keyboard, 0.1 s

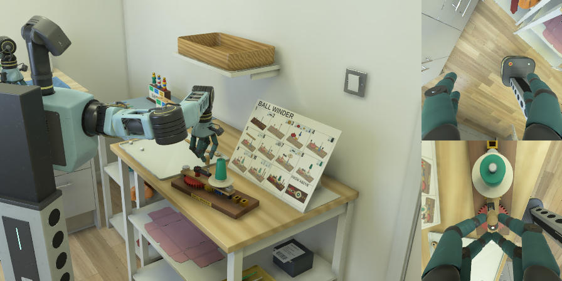R -23 675 1425, 1 100 0, -70 1 -72, 15, tips 19 -15 131, 19 17 131, -19 6 130, -19 -6 131. L -798 574 1744, 0 100 0, 94 0 -34, 112, tips 19 66 131, 19 -66 131, -19 -66 131, -19 66 131. Base. Camera 1620, 0 40 92, 100 0 0

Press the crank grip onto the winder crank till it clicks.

R> f3 x15
